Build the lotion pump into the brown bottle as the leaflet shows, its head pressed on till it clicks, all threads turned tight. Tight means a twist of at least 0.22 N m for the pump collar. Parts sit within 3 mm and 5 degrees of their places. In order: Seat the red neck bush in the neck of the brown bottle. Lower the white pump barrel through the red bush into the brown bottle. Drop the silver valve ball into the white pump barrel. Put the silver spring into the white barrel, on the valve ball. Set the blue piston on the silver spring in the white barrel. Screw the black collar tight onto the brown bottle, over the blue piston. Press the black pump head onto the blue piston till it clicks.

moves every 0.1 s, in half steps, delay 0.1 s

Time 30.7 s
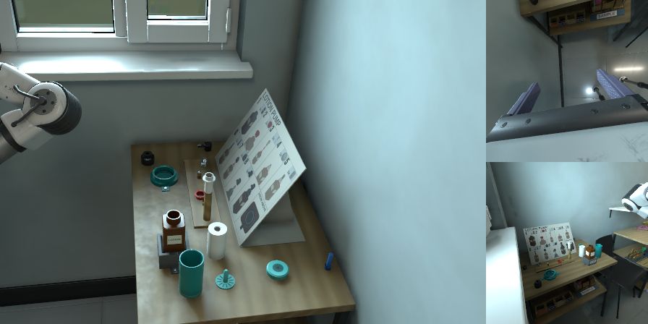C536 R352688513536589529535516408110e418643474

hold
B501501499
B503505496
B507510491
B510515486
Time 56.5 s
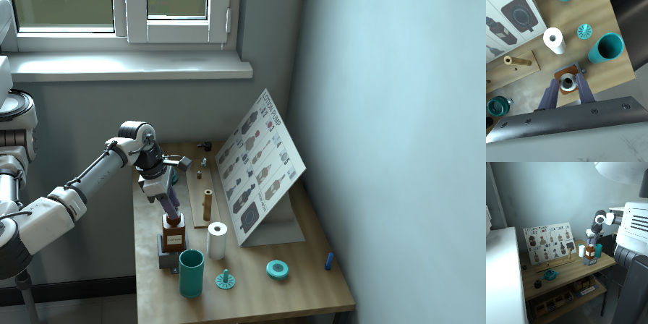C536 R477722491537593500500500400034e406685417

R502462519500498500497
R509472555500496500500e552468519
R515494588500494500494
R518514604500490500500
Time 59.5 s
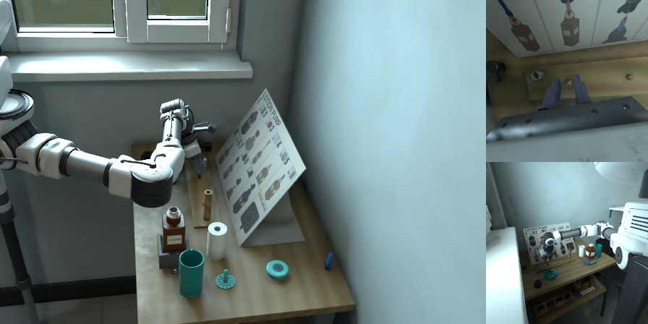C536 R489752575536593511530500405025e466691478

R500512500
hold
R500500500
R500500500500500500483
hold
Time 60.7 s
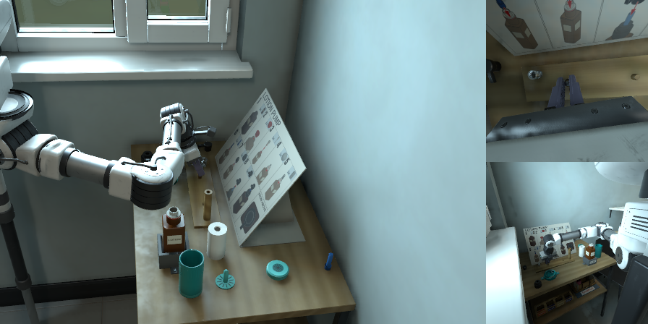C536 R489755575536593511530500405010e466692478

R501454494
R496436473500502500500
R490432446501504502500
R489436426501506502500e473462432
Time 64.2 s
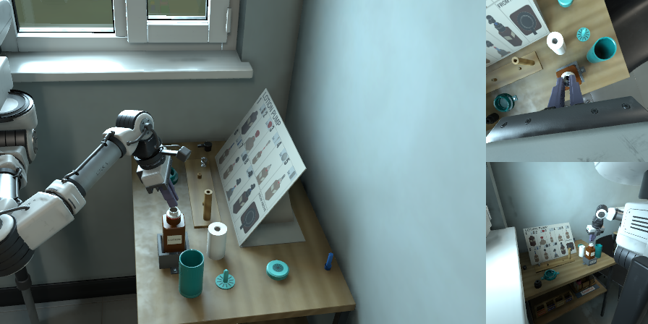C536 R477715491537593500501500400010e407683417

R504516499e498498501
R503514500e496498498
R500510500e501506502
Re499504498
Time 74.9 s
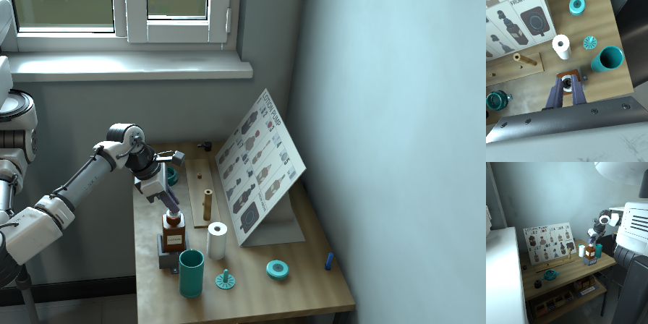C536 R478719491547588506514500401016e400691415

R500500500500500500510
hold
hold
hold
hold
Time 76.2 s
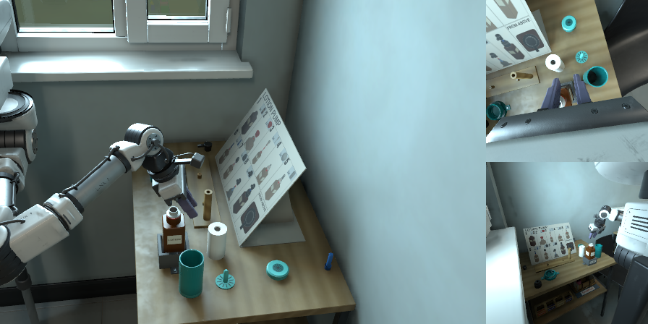C536 R492714483547588505512500401026e403688416

R595514464500506497500
R598518469499508496504
R601520474499506496500
R598520481499506496500e557500526
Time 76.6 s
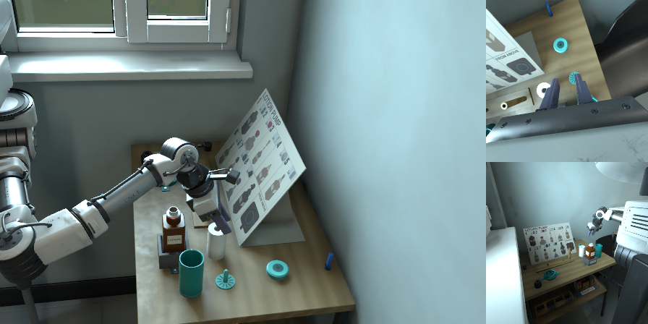C536 R513717475549587504508500400030e413690419

R601522487499506496500
R600524493500506497500
R600526499500508497500
R599526507499508496500
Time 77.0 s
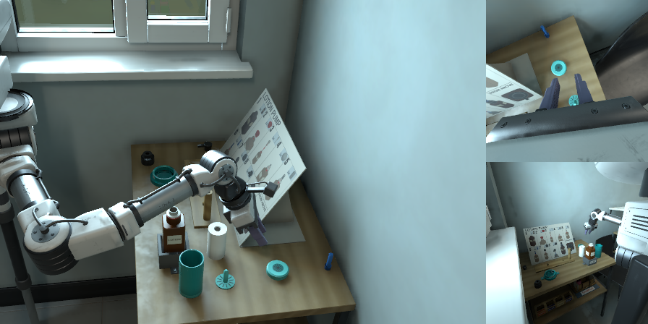C536 R534721473550586502503500400030e426691426

R599526514499506496500e570500554
R599526520499506496500
R597528524499506496500
R594532529499506496500
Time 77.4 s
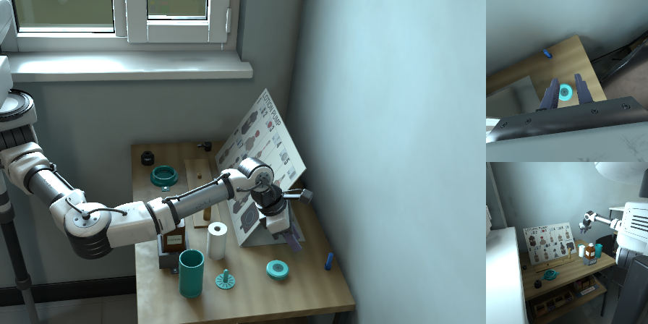C536 R556727476552585499498500400030e441691438

R592532536499506496500
R587532540
R580534543499504496500
R563534539
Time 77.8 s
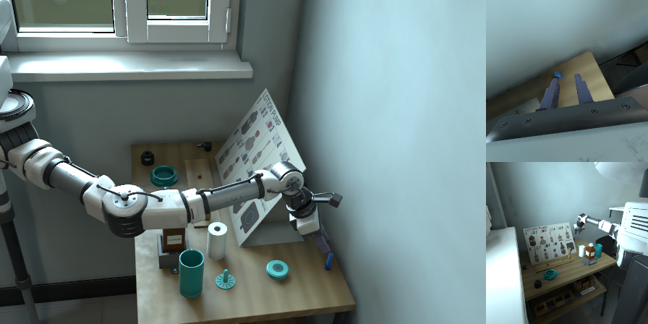C536 R575734484553585498495501400030e456693456

R541530528
R523520515
R510512510
hold
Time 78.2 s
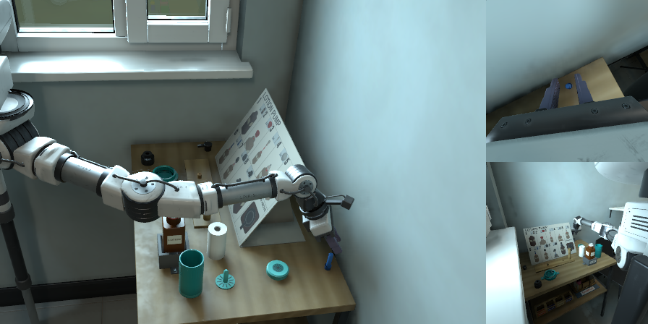C536 R583740489554584497494500400030e463694470

R503502503
hold
hold
R499500498500502500500
hold
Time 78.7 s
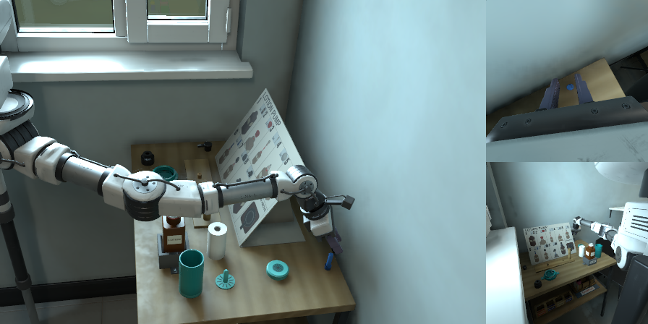C536 R583740490554584497494500400030e463695471

R500500500
R497510503
R489526506e493508485
R488538505
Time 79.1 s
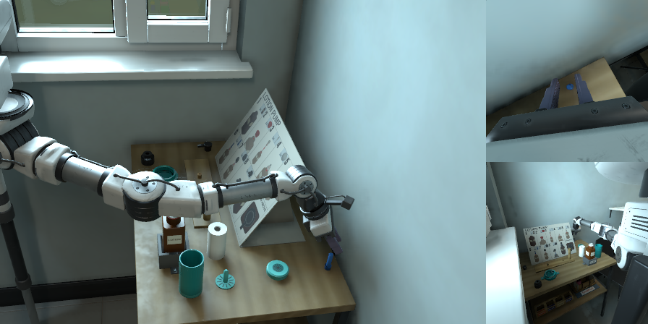C536 R583741490554584496493500400030e463695471

R491536502
R496532501
R498530501
R498522501
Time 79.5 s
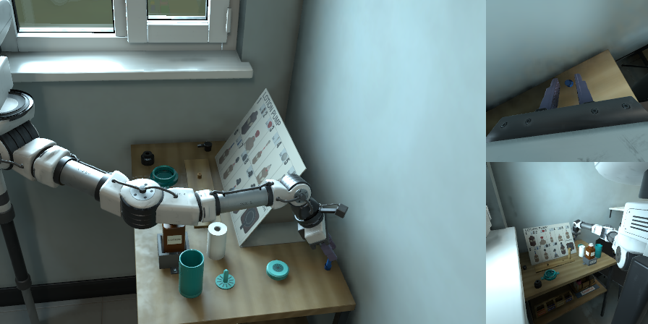C536 R581749490554584496493500400030e462699469

R500510500
hold
hold
R500500500500500500478
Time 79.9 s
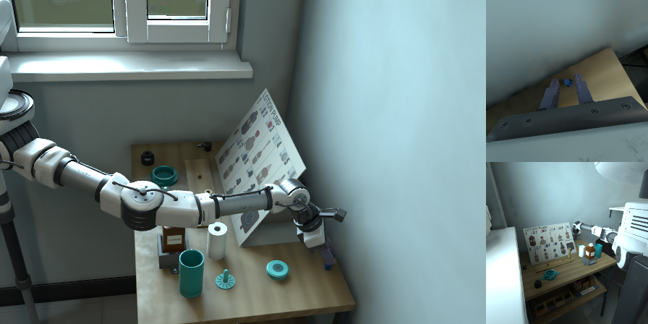C536 R581751490554584496493500400030e462700469

hold
hold
hold
hold
hold
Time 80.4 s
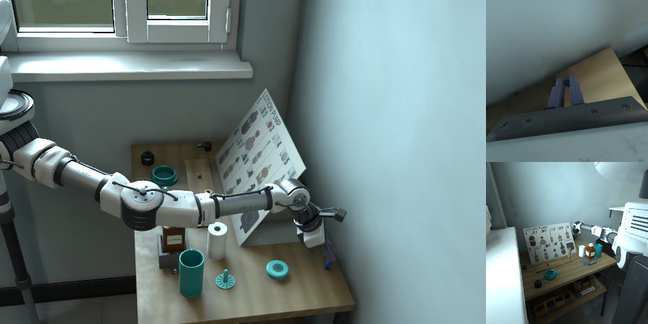C536 R581751490554584496493500400011e462700469

hold
R500500500500500500497
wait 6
R500476500
R495450497500498500500
R469436478500496500500
R443438462498494501500
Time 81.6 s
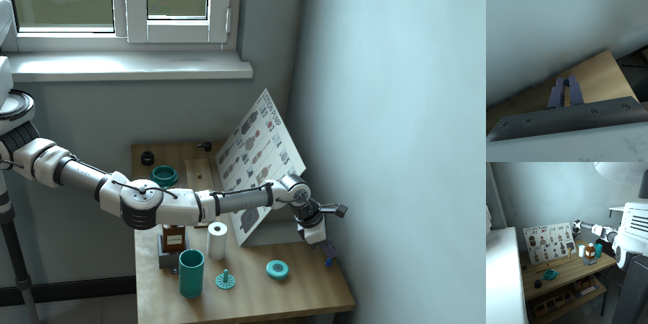C536 R581746490554584497493500400011e461698468

R424444454500492503500e443480402
R413450457501490502500e436482403
R409454461501488502500e432486411
R407456465500488503500e427492420
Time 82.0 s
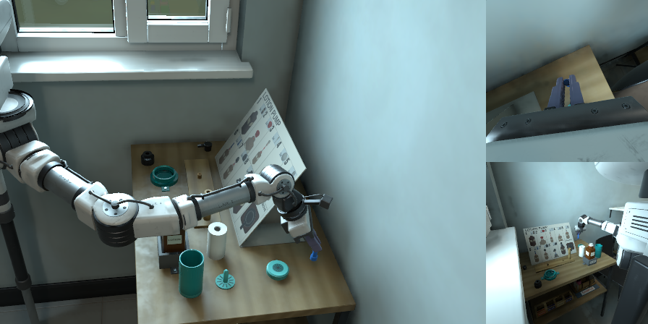C536 R566733481554584499499500400011e450694448

R402456472500486503500e425490427
R400456476501486502500e421488432
R398458483501486502500
R399460490503486503500
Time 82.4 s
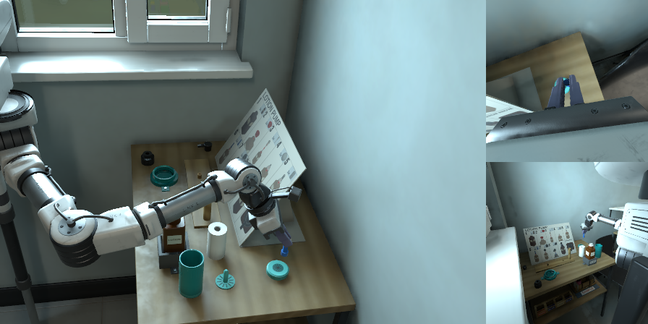C536 R545724474554584504509499400011e434692431

R398460496503484503500
R396460502501484502500
R395462508500484500500e425494466
R395462514501486502500e426492470
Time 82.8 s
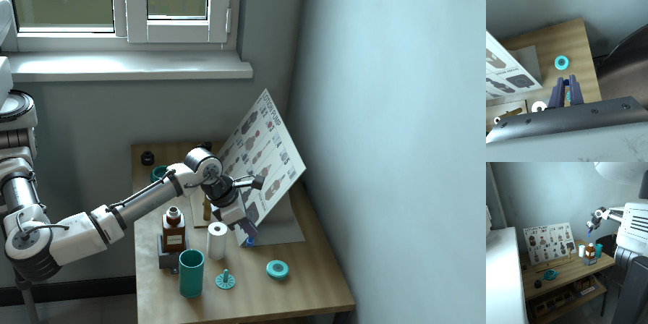C536 R522715473553584510520500402011e417691421

R396464521501486502500e431492476
R398466527501486502500
R399470534501486502500
R400472538500488500500
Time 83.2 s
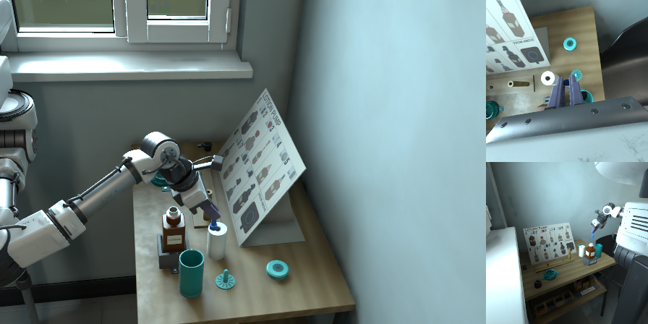C536 R497706477551584516531500405011e399690415

R403476546500490500500e453494490
R410484548503490500500e459492495
R434496539
R460506527501496502500
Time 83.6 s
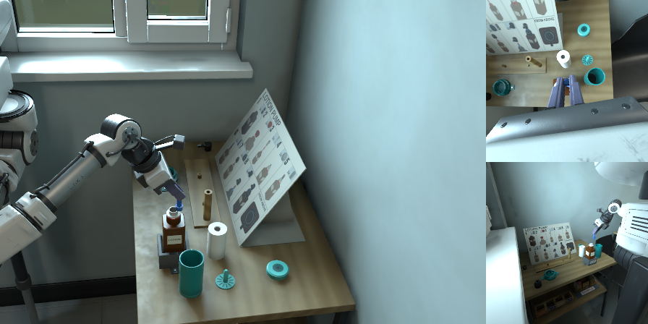C536 R479702485551584520537499407011e391689414

R480506516
R489504509
hold
R498500501
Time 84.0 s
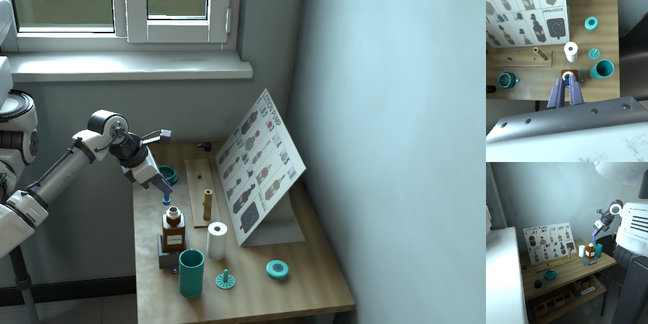C536 R473703489550584521539500408011e390690413

R498500501
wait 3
R504504502
R508506504
R512508505
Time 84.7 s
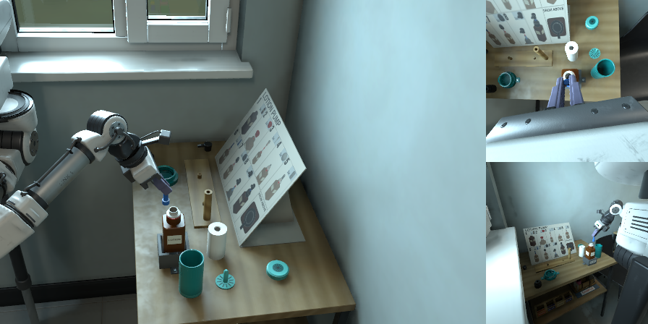C536 R473704490550584521539500408011e390690413

R514510507
R514512507
R512514505
R508514504
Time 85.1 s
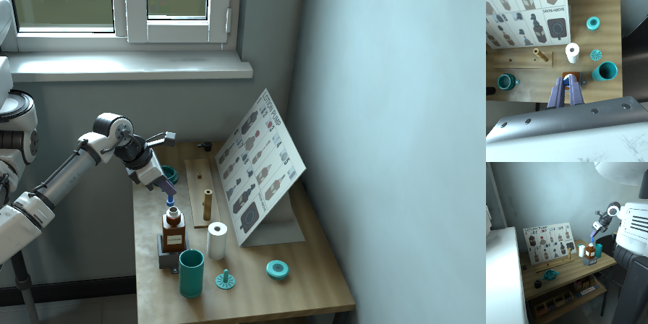C536 R475706491550584521539500408011e393690414

R505512503
R503510500
R502510499
R500508500
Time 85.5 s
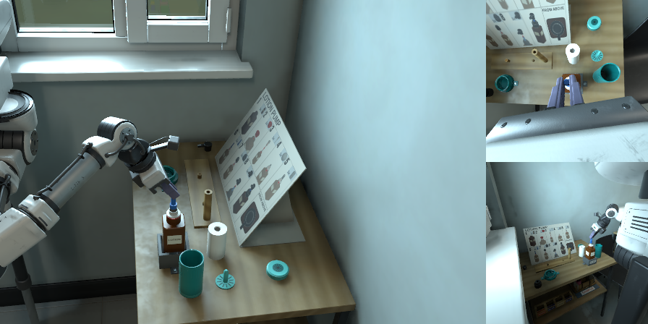C536 R477708492550584521539500408011e394692414

R500508500
R500510500
R500510500
R500512500
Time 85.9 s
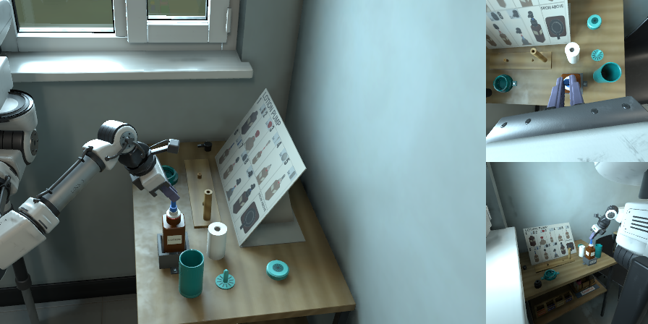C536 R477710492550584521539500408011e393693414

R500518500
R500520500
R500522500
R500522500e496506501
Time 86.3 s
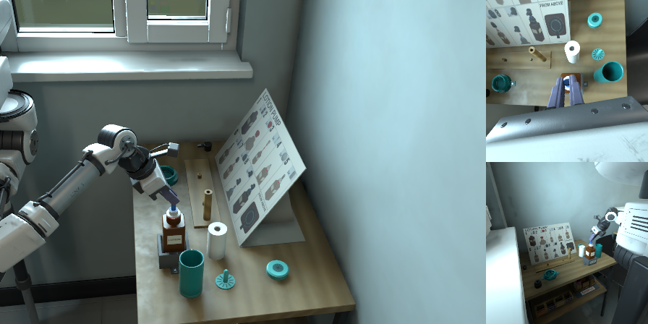C536 R477713492550584521539500408011e393695414

R500520500e494504499
R500514500
hold
hold
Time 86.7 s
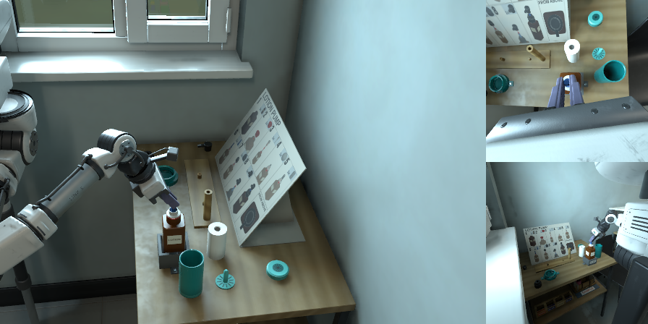C536 R477715492551583521539500408011e391696414

R501508502
R501506502498500501515
hold
hold
hold
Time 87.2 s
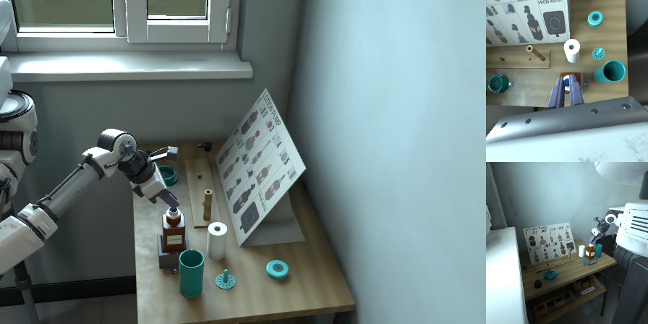C536 R477715492551584521539499408011e392696414

hold
R499498498
R499494498
R500474500
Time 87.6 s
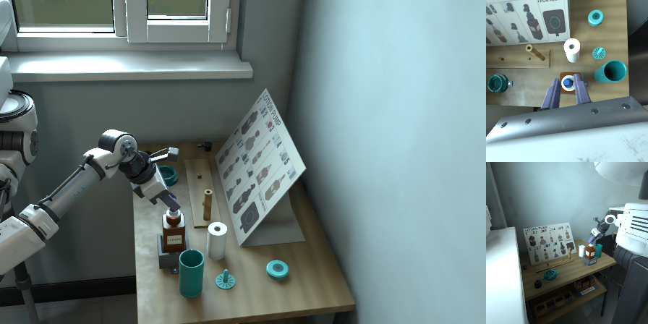C536 R477716492550584521539499408026e392696414

R499452506501498502500
R492438528498498504500
R483436555497496505513
R478460580495494507500e571422520
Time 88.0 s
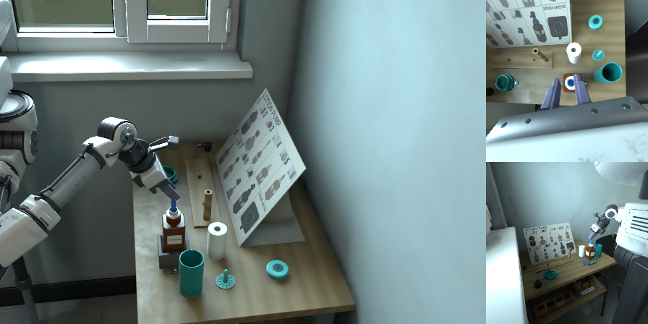C536 R476707494549585521539500408026e396690414

R472488595494494508524
R467508602494494508500
R468520603495494509522e595446549
R469530601493492511500e595446559
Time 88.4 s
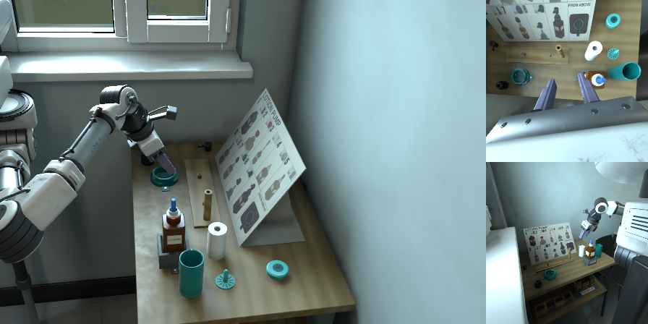C536 R470703514544588519543498410049e414675421

R469534598493492511500e595456569
R469536598495492512500e596464579
R470540597495492512500e592470587
R469544595493490511500e587478594
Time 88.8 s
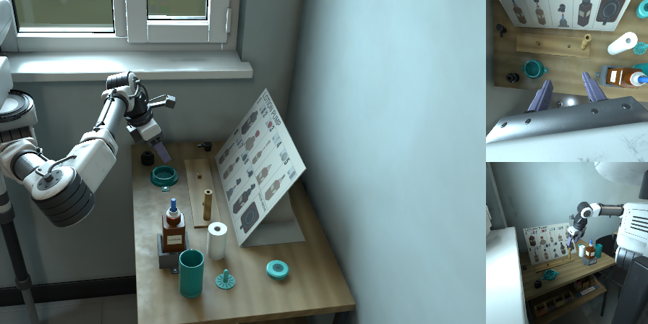C536 R463710535535592516548497413057e435665436

R469544595493490511500e582486603
R471546594495492512500e573494605
R471548591495492512500e566504609
R471550591495492512500e559512610
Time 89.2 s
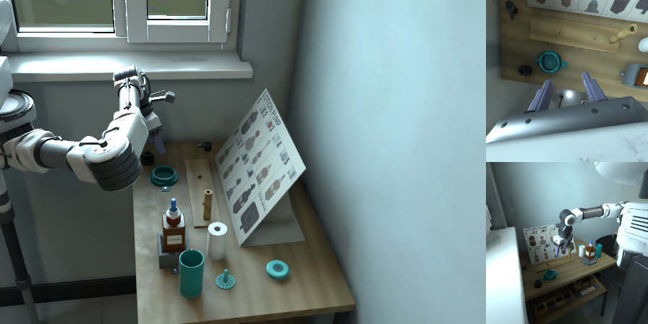C536 R456720556526596513554497416057e453661458

R471552591496492511500e549516610
R471556588498492510500
R473556587496492508500
R475558583496494508500
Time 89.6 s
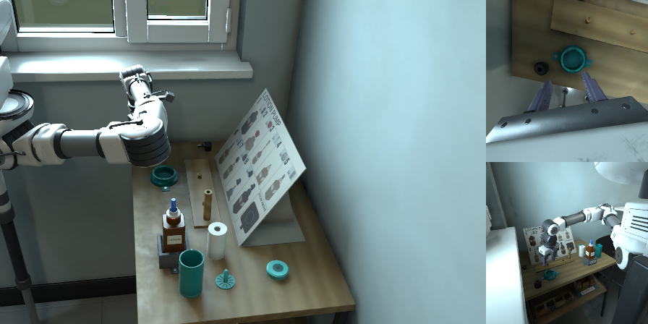C536 R449733578516598510560499420057e466667488

R476558574498494507500e517532587
R483550552
R491536530500498503500
R496520514
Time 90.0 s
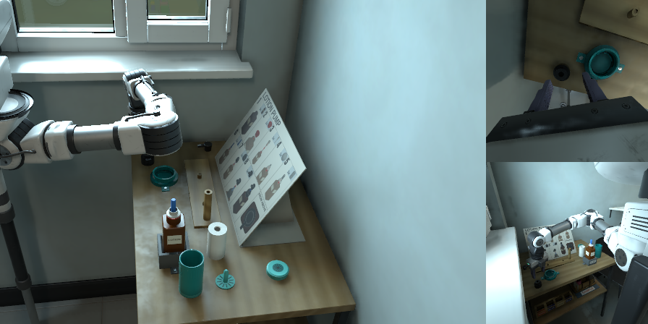C536 R445743591512599509563499422057e468671501

R499508506
R500504503
R498502501
hold
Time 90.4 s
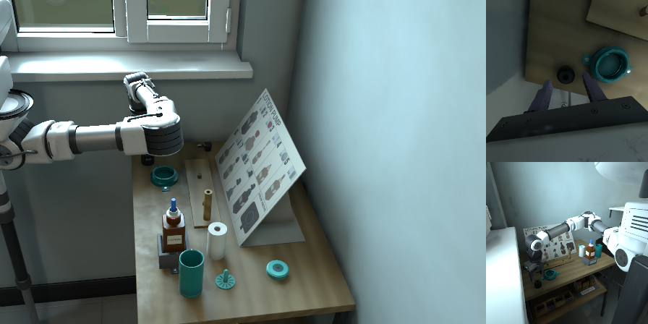C536 R444746593511599509563500422057e468674504

hold
hold
R497516503
R495534504
R495536504
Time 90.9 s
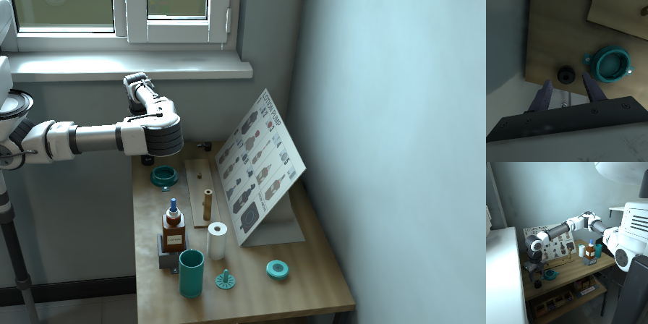C536 R444747594511599509563500422057e468675504

R497532500
R497528500e501510504
R500528500e501510504
R501526502e501510504
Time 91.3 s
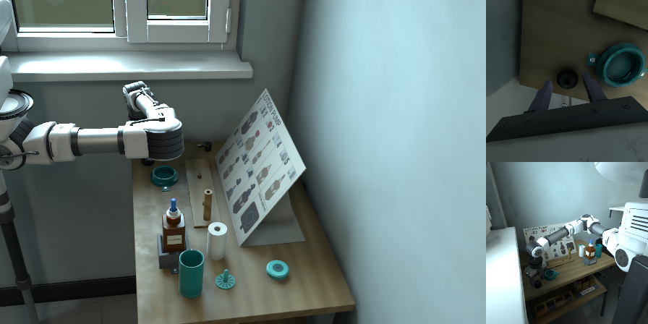C536 R443755594511599509563500422057e469678506

R500524500
R499514498
hold
hold
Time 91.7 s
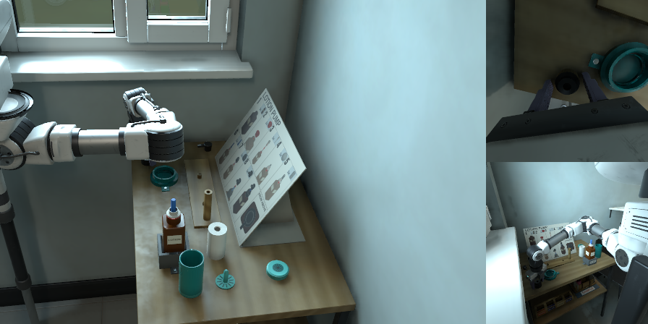C536 R443760594511599509563500422057e469681507

R500500500500500500480
hold
hold
hold
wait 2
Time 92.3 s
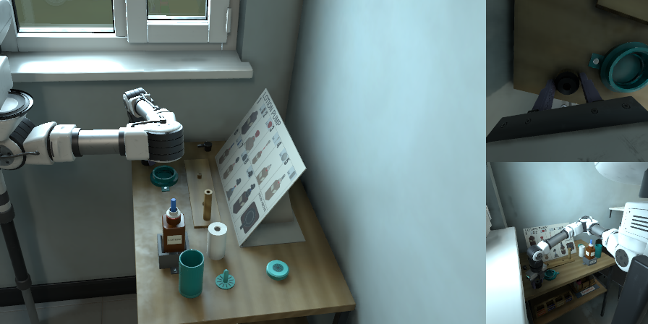C536 R443760594511599509563500422042e469681506

hold
hold
R500500500500500500494
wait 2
R500476500
R502448496
R507428476
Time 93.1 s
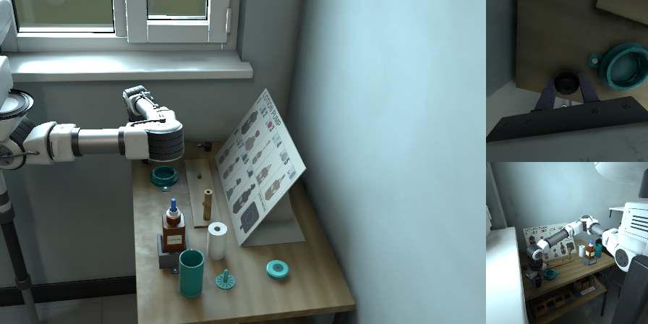C536 R443756594511599509563500422042e469680506

R513420456500502500500e493454441
R518424434500504500500e487450420
R521432421500504500500e481458404
R523438414500504500500e475468397
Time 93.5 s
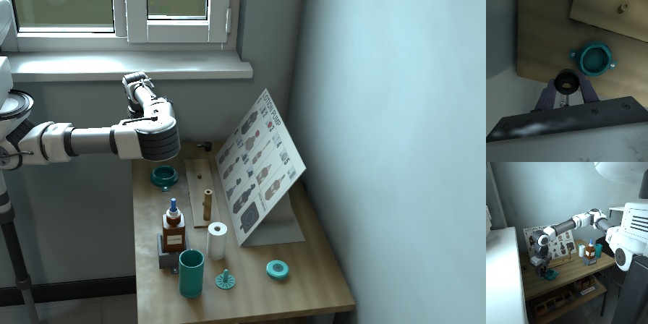C536 R446740583511599509562500421042e467670494

R525444410498506501500e469476396
R525450407498506501500e462484397
R525452404498506501500e454488393
R525454404500506500500e445490395
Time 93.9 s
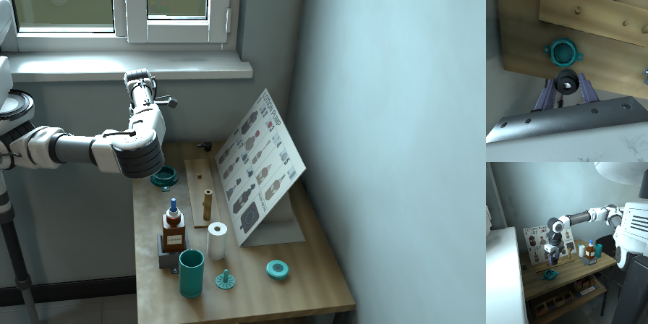C536 R452728563512599509559500419042e460665471

R525456404500506500500e438492399
R527458403e432496408
R525460402498504501500
R525462402498506501500
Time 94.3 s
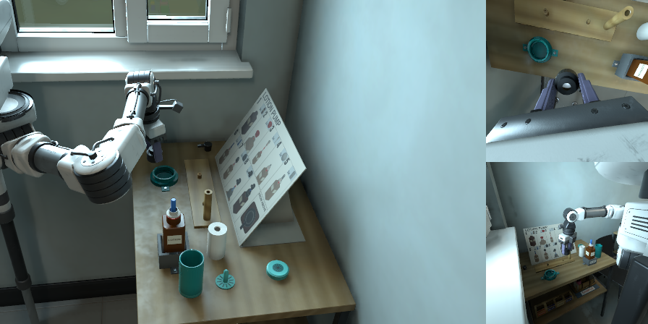C536 R458718542512599508556500417042e447663449

R527462400500506500500e424514426
R527464400500506500500e421512432
R527466400499506498500e427514446
R527470400499506498500e429518452
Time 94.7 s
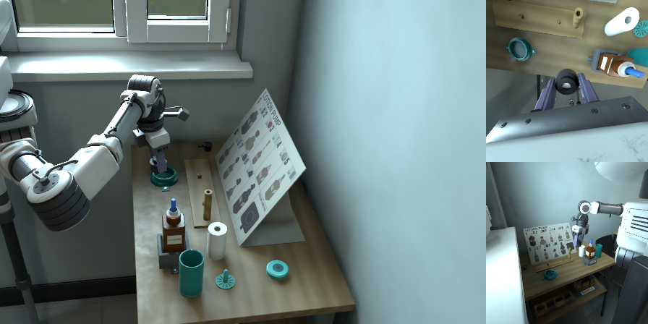C536 R463710520512599508552501414042e430667432

R529472399e430514459
R527478400498504501500e437518464
R524484406e446520472
R520496429e461516480
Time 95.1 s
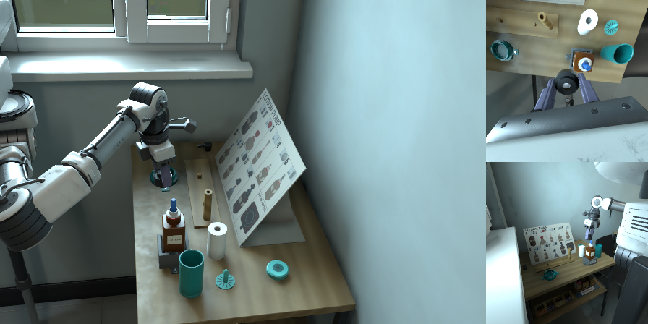C536 R469704498512599508549501413042e415671422

R513506456499502498500e476512489
R507508476e489508496
R504504489e492502496
R500502497
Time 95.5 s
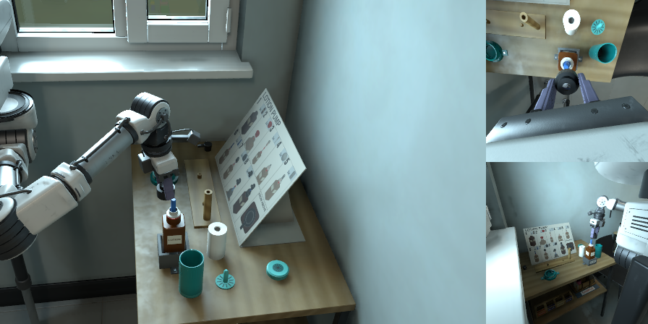C536 R472705489513599507548500412042e409674419

R500502500
R500500500
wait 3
R504502502500496500500
R508504504500492500500
